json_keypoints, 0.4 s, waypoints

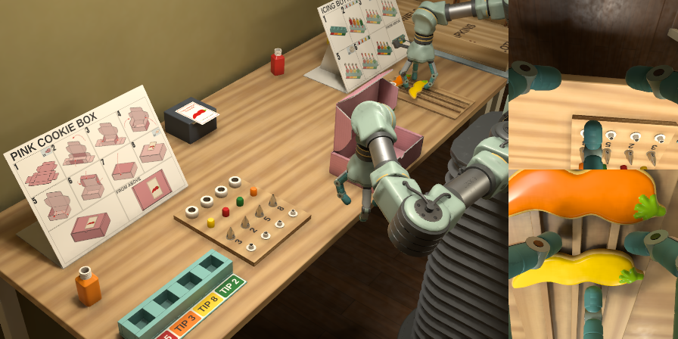R 569 -401 32, 0 0 -100, -43 -90 0, 61, tips 0 -38 146, 33 19 146, -34 20 147. L 279 410 140, 0 0 -100, -59 81 0, 59, tips 0 38 139, 32 -19 139, -32 -19 139. Base. Camera -294 1496 1123, 52 -62 -59, -77 -64 1
{"right": {"points": [568.8, -400.9, 152.2, 586.0, -364.3, 32.2, 551.6, -437.3, 32.2], "thumb": [0.0, -38.2, 146.3], "index": [32.9, 19.1, 146.4], "middle": [-33.5, 19.5, 146.6]}, "left": {"points": [279.2, 409.7, 260.1, 255.7, 441.6, 140.1, 302.0, 377.5, 140.1], "thumb": [0.0, 38.0, 139.3], "index": [32.1, -18.9, 139.1], "middle": [-32.3, -18.9, 139.2]}, "base": [0.0, 0.0, 0.000]}

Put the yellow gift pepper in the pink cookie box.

{"right": {"points": [568.9, -401.2, 145.0, 586.4, -364.5, 25.0, 551.9, -437.8, 24.9], "thumb": [0.0, -38.3, 146.2], "index": [33.1, 19.3, 146.3], "middle": [-33.8, 19.6, 146.6]}, "left": {"points": [279.2, 409.8, 260.1, 255.6, 441.8, 140.1, 302.0, 377.5, 140.0], "thumb": [0.0, 37.4, 138.8], "index": [32.1, -18.5, 139.0], "middle": [-32.7, -18.5, 138.7]}, "base": [0.0, 0.1, 0.000]}
